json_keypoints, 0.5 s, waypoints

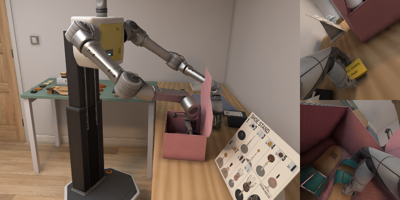R 628 36 40, 19 0 -98, -35 93 -7, 71, tips 10 -2 133, 26 90 135, 7 81 134, -11 88 131. L 692 294 24, 0 0 -100, -43 90 0, 51, tips 13 -18 134, 25 -84 135, 7 -85 135, -11 -84 132. Base. Camera 1014 -1222 693, -43 84 -33, 88 47 2
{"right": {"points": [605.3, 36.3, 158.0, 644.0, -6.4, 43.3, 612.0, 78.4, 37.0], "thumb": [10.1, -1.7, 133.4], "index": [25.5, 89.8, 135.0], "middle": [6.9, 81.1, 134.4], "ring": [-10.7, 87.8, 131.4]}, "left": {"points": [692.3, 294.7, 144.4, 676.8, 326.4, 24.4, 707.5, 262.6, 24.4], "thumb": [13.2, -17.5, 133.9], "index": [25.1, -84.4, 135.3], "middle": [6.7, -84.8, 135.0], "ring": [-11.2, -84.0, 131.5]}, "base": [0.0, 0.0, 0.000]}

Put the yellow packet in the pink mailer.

{"right": {"points": [604.8, 32.9, 177.8, 649.4, -25.0, 64.4, 606.1, 90.0, 55.6], "thumb": [8.9, -11.6, 132.3], "index": [24.6, 107.6, 136.3], "middle": [6.0, 112.2, 134.8], "ring": [-11.7, 115.6, 130.6]}, "left": {"points": [635.7, 304.0, 191.4, 623.6, 328.9, 71.3, 647.8, 278.4, 71.4], "thumb": [13.2, -25.6, 133.0], "index": [24.0, -79.0, 135.5], "middle": [6.6, -83.3, 135.1], "ring": [-11.2, -83.0, 131.2]}}
